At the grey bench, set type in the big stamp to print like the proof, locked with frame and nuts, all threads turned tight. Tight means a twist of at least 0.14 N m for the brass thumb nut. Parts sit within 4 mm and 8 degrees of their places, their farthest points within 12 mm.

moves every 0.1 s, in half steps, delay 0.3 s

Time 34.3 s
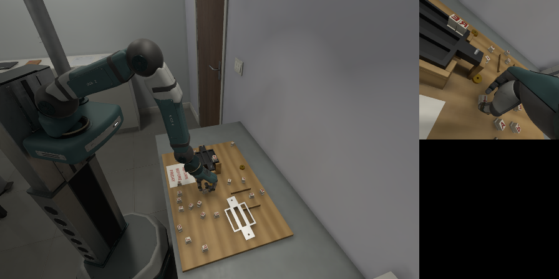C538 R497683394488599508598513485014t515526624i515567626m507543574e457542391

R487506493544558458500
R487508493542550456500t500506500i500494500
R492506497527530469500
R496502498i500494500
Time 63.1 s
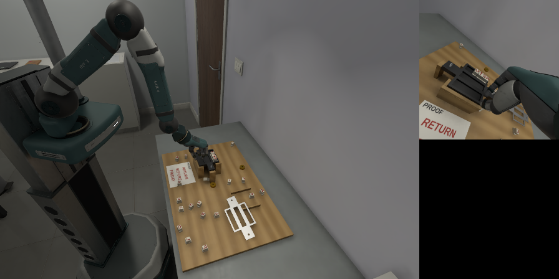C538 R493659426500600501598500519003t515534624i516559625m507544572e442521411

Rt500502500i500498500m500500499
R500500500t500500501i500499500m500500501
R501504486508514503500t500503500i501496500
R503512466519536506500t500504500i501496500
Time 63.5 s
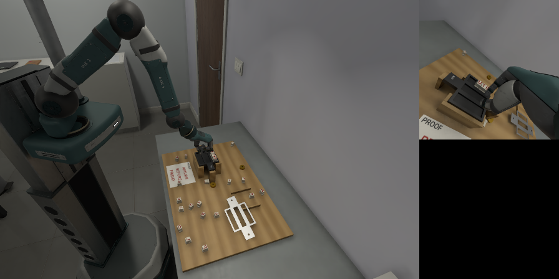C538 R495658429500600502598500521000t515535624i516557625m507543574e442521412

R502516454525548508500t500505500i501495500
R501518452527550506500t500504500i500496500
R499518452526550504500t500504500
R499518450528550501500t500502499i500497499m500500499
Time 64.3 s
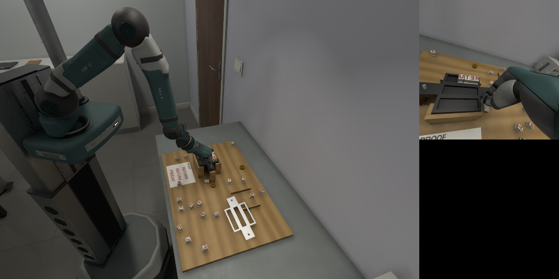C538 R495663416504595531595507469000t515540625i517552626m507544574e448527403

R498554482512518495500i500497499
R499556488506510497500m500500499
R499546494504504498500
R502534500
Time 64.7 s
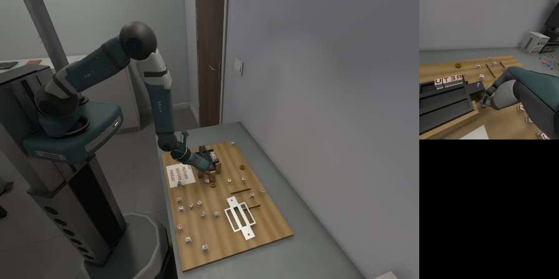C538 R495670410516589543585510448000t515540624i517551626m507544572e453534400

R502518502
hold
R500500500
hold
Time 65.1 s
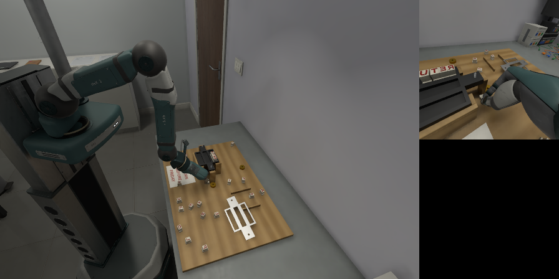C538 R495680409519587545582510444000t515540624i517551626m507544571e458545399

hold
R500502498
R502508498
R502510498
R502510498498500500500
R502512496
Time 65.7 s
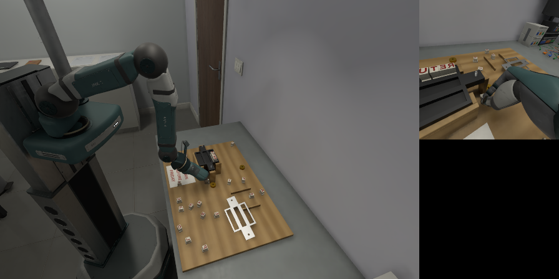C538 R495681409519587545582510444000t515540624i517551626m507544571e458546399

R502512496
R497508494
R493506491500502502500t500503499i500499500
R489506487
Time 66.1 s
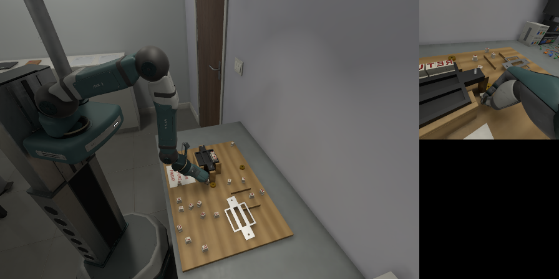C538 R496683409519588544582510444000t515539625i517551625m507544571e459548399

R489506487500502502500
R487506487500504502500i500501500
R489504487m500500501
R489504487500502500500
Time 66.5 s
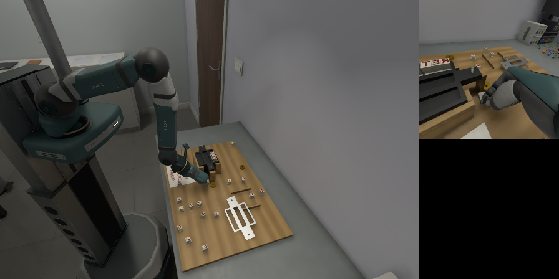C538 R495683407519588544582510443000t515538625i517549625m507544571e459548397

R489502487500502500500i500502500
R489500487500504500500m500500501
R491498487t500503499
R491498487500502500500m500500501
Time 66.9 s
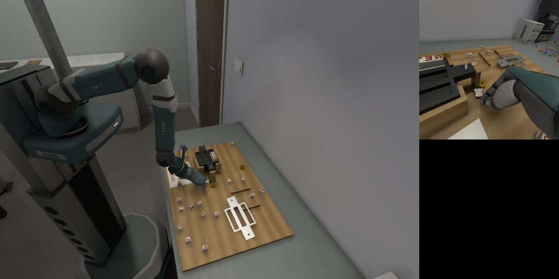C538 R492684404520588543580510442000t515538625i517550625m507544572e459548395

R489498487500502500500
R487490485500504500500t500501499i499504501
R482478484500504500500t500494500i499512502m500500501
R480478484500504500500t500488499i498518501
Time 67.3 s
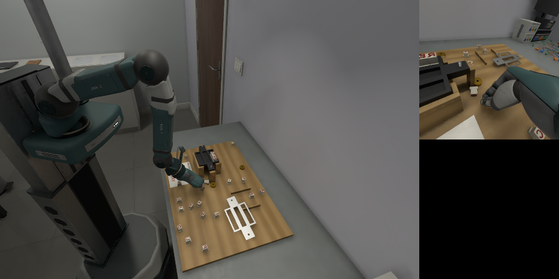C538 R490684401521588543579510440000t515538625i517550625m507544573e459548394

R480488484500504502500t500488500i498517500
R487496487
R491500493500502500500
R496500496
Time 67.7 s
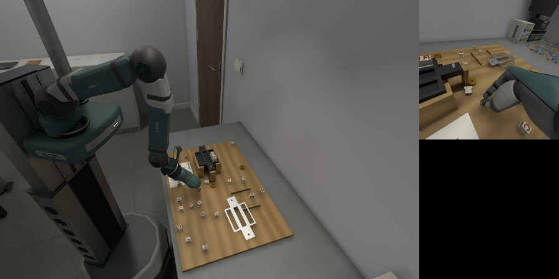C538 R486680398522588542577510437006t515531624i516561627m507544574e458545391

hold
R500500498
Rt500501500
R500500500t500503500i500498500
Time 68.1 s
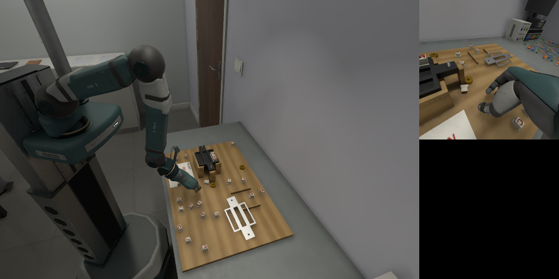C538 R485680397522588541576510436016t515525624i515568626m507544574e458545390

R518498516500496500500t500505500i500495500
R542496540500490500500t500505500
R548496546500488500500t500504500i500495500
R540496538500490500500t500504500i500495500
R527498528t500504500i501495500
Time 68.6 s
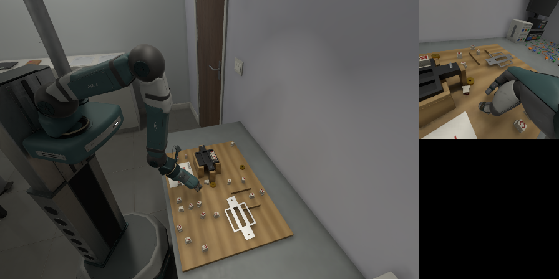C538 R489680400521588542579511439010t515529624i515565626m507544574e458544393

R518498520502496500500t500504500i501495500
R513506513t500504500i501495500
R511516507t500504500i500495500
R506518503t500504500i500494500
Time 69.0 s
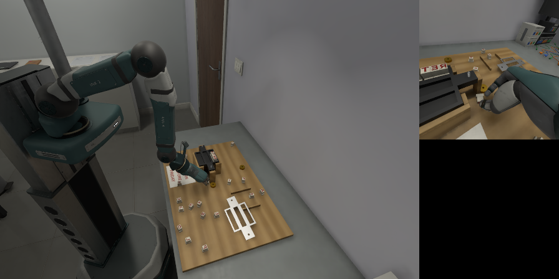C538 R495679406519588544581511443004t515533624i516560626m507544574e458544397

R502516502t500505500i501495499
R500510500t500505500i501496499
R500508500t500505500
R500506498t500502499i500497499
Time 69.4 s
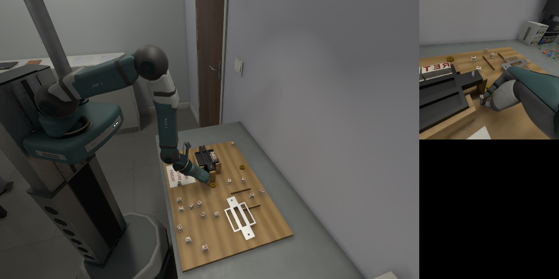C538 R497683408518588544582511444000t515538624i516553626m507544574e459547398

R498508500m500500499
R498508500m500500498
Rt500503499i500498500
hold
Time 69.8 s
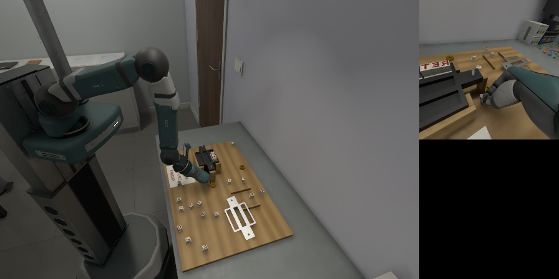C538 R497683408519588544582510444000t515539625i517551625m507544573e459548398

Rm500500499
hold
hold
R496506500
R492506499
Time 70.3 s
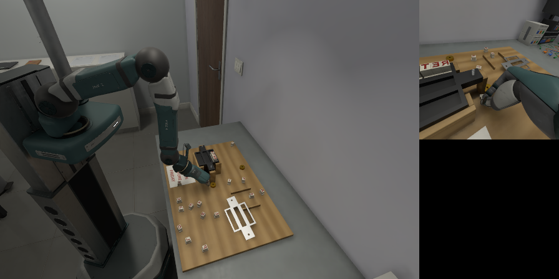C538 R497683408519588544582510444000t515538625i517549625m507544572e459548398

R490506499
R492506499i500501500
R492504499
hold
R494504501
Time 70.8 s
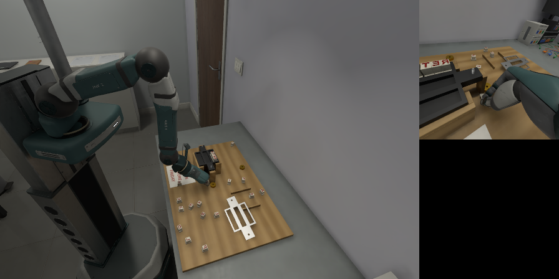C538 R496683408519588544582510444000t515538625i517549625m507544571e459548398

hold
hold
Ri500499500
R498502498
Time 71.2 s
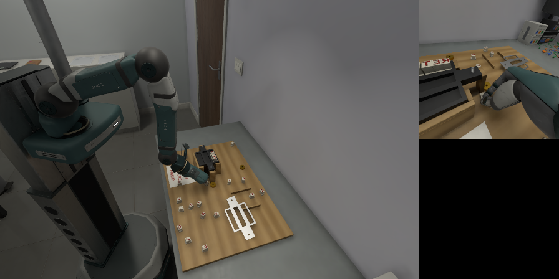C538 R495683408519588544582511444000t515539625i517551625m507544571e459548398

R498498500
R501498510506504499500
R504500520512510499500
R503506516510508499500
R503510508
hold
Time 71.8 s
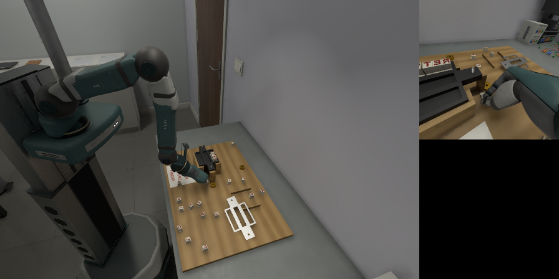C538 R495683409520586546581512442000t515539625i517551626m507544571e459548399

hold
Ri500501500
R498506498
Rt501503499
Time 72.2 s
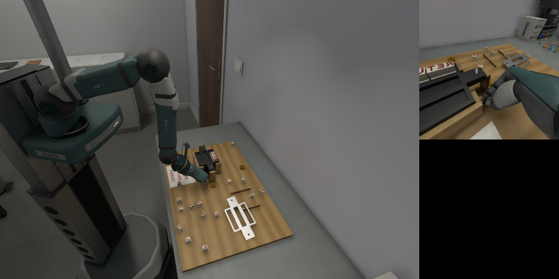C538 R496683411522585548579513441000t515538625i517549625m507544571e459549400

R498506498
hold
R496506496t500503499
R493506493i500502501
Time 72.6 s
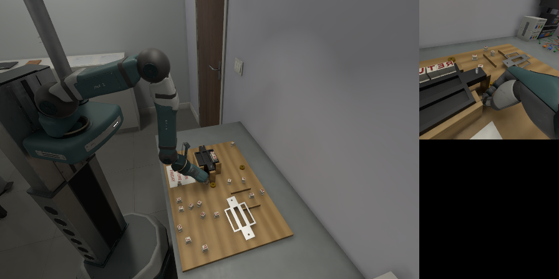C538 R496684411522585548579513441000t515538625i518549625m507544571e459549400

R493504491500502502500i500501500
R493500493
R493500493500502500500i500499499
R493500493t501503499
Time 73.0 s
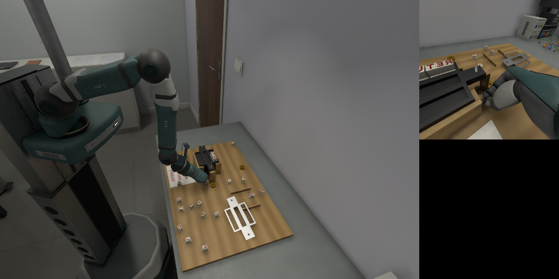C538 R495684410522585548579514440000t515539624i517552626m507544571e460549399

R495500494i500498500
hold
R500500498t500502500
hold
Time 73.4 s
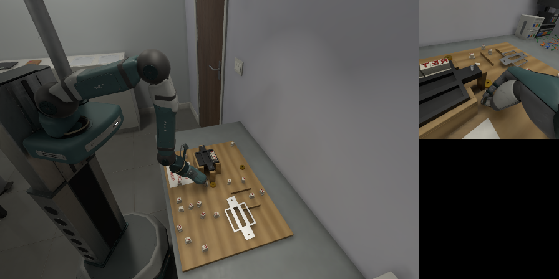C538 R494684409522585548578514439000t515539624i517552625m507544571e460549399

hold
R500492500i500498499
R500482500t501503499
R504482500490490503500t501501500i499500500
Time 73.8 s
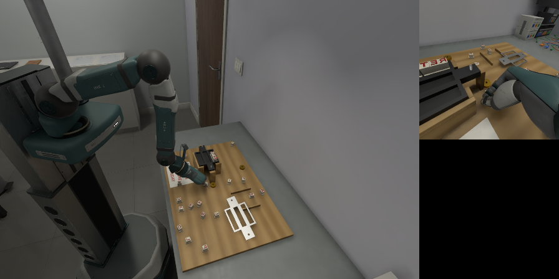C538 R494684408522585548578514439000t515539625i517551626m507544571e460549398

R508490497476472506500t500493500i499509501m500500501
R510494497467460507500t500485500i498518501m500500502
R510496497464456505500t500484500i499517499m500500503
R510498497466454501500
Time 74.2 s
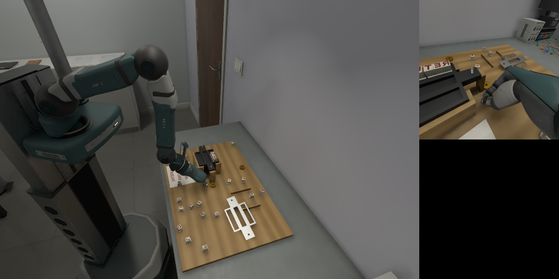C538 R494682408518588545581512443000t515539625i516553626m507544571e459546398

R510498497466454497500
R506498497474466498500
hold
R500504502
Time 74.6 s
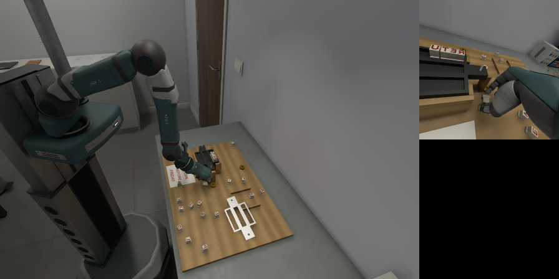C538 R496681406504598521597502474019t515523625i515570625m507544574e457543399

R500510502500500500500
R500512500
R498512500
R494510499
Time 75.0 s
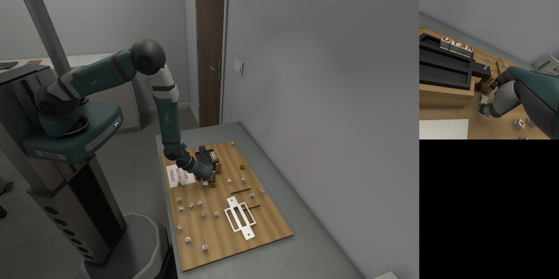C538 R496682406503599517598500481020t515523625i515571625m507544574e457543399

R490510499
R488508499498498500500
R488506499496496500500
R488504499494492501500
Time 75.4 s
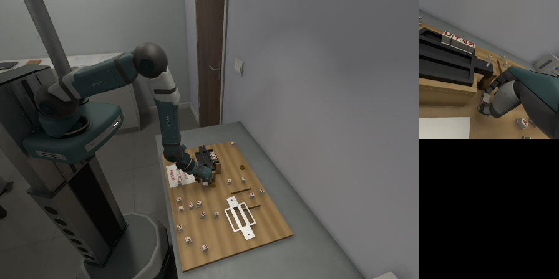C538 R495685406503599517598500481020t515523625i515571625m507544574e458545399

R488504499492490501500
R490502499494492501500
hold
hold
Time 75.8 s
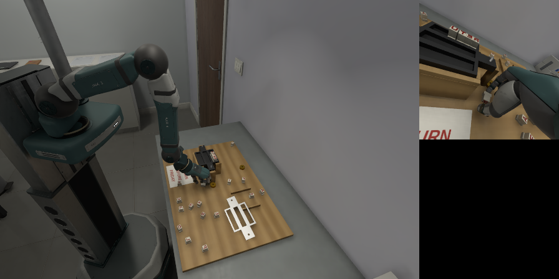C538 R492686406502599513599500486020t515523625i515571625m507544574e458546399

R502500500
R506502497498498500500
R509504493496498498500
R507502493498498498500
hold
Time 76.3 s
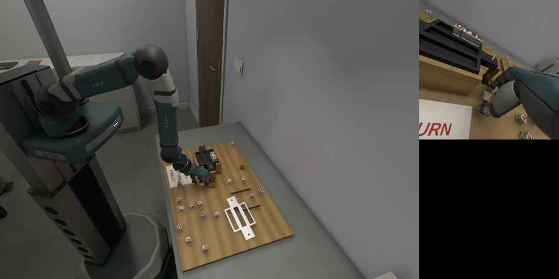C538 R492686405501599512599500488020t515523625i515571625m507544574e459546399

hold
R500500500t500507500i500494500
Rt500513500i500488500
Rt500513500
Rt500503499i500498499
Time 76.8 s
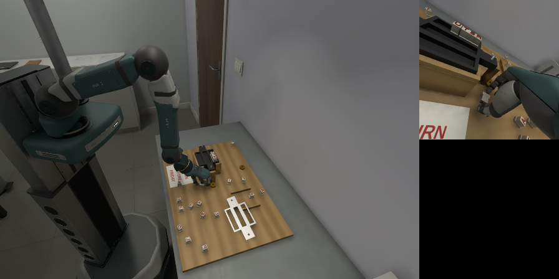C538 R493686404502599510599499489020t515523625i515571625m507544574e459546398

Rm500500498
hold
Rm500500498
Rm500500498
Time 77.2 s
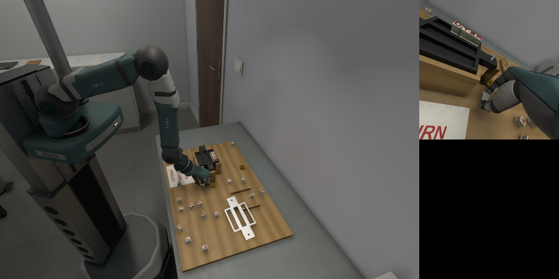C538 R493686404502599510599499489009t515530625i515564626m507544574e459546398

hold
R498498496
R482488478502508500500
R468480459502514502500
R470490459502514502500
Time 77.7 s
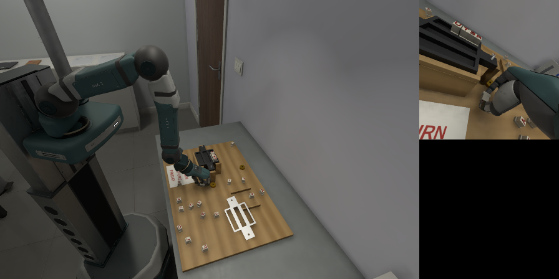C538 R493686404502599510599499489010t515530624i515565625m507544571e459546398

R479506472502510500500
R489514485
R493514491498500500500
R498508496486482501500
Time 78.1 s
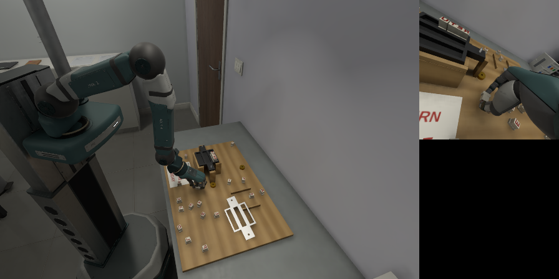C538 R487684397503599512598500480010t515530624i515565625m507544571e458545393

R500502500472462505500
R502500504466452503500
R501500506466452499500
R498500504465452495500
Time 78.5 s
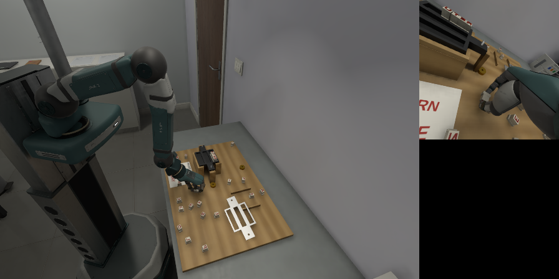C538 R486686396500600502600500493010t515530624i515565625m507544571e458546393

R496500504465452491500
R496502504465452489500
R496504504464454485500
R494504503464456481500
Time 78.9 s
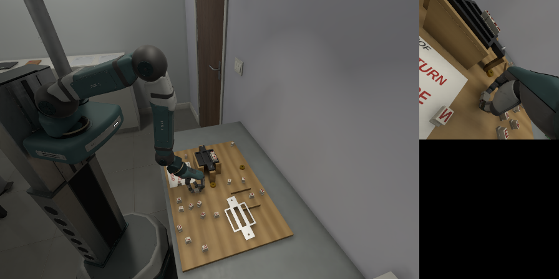C538 R486686396507597477596500529010t515530624i515565625m507544571e459546396

R494504503466462479500t500501500i500499500
R496502500479476486500t500501500
Rt500499500i500501500
R500500500t500496500i500503500
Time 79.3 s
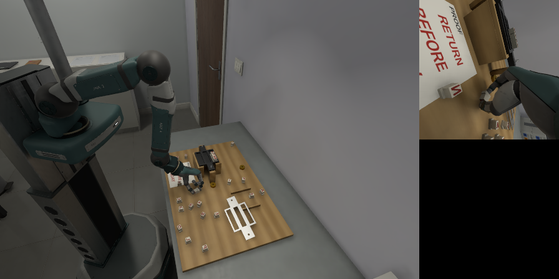C538 R486687396529586459582500557010t515530624i515565625m507544571e460552398

Rt500494500i500506500
R500500500500500500500t500493500i500506500m500500501
Rm500500502
hold
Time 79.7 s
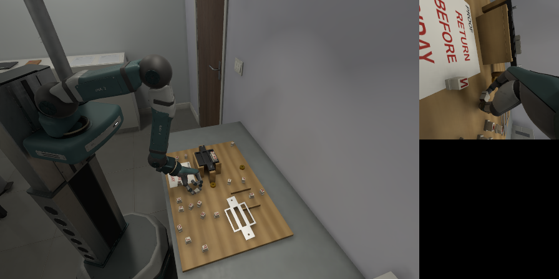C538 R486687396533584457580500560013t515528624i515567625m507544571e461553399

R500498500502502502500m499500502
R502482496511512507500
R501466494521524514500
R501470490532536517500
